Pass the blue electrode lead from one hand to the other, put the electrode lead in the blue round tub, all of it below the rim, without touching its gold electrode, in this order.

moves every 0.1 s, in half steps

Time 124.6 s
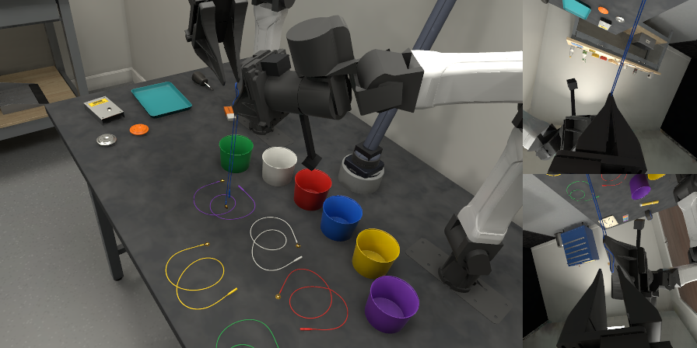C540 R494573395537546419591498541022 L496581396423525558441505419000

R462498550507536504500 L576424502494484484500
R459500551507538504500 L593432502494484484500
R461502552508540502500 L605450503492486483500
R462500550506538502500 L615470502491488481500
R465500545506538502500 L620484499489490480500
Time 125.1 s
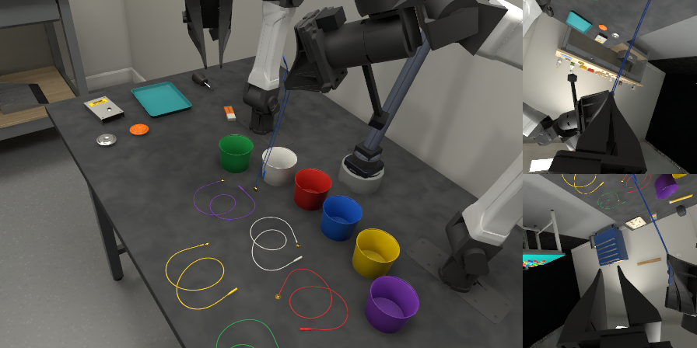C540 R485573406511551415599499512022 L517570397422542547452508413000

R469500539504534501500 L617490496488492482500
R478500529501526502500 L607494495486496484500
R485500519501516502500 L592494498485498486500
L577494500483498487500
L566492499482498489500
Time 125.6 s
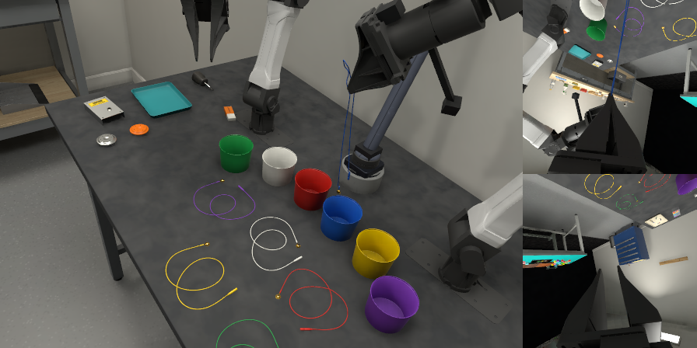C540 R481573412496553416600500496022 L541571397429559538456504411000

L551490495488500493500
L536492495493500496500
L519494497496500499500
hold
hold
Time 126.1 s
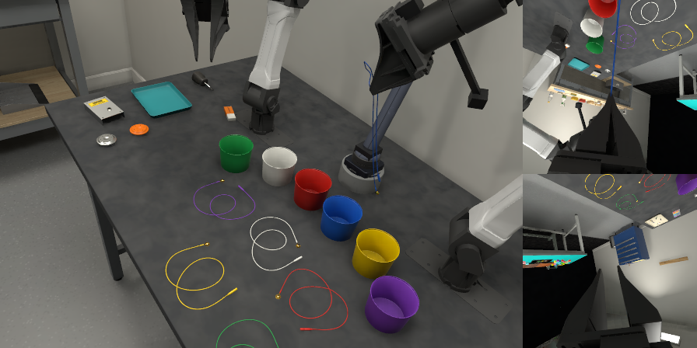C540 R481573412497553416600500496022 L548570397432565534455500411000

L505492497
hold
hold
hold
hold
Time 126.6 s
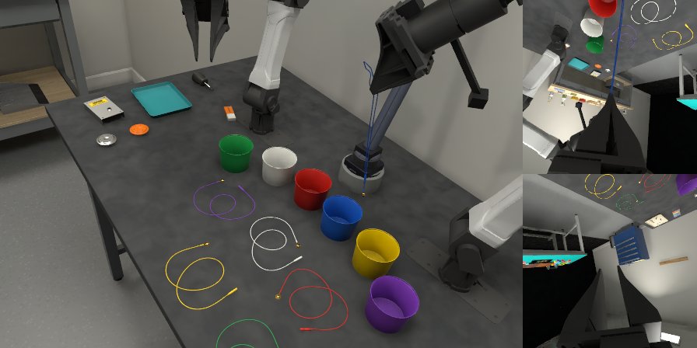C540 R481573412497553416600500496022 L548570397432565535455501411000

hold
hold
hold
hold
hold
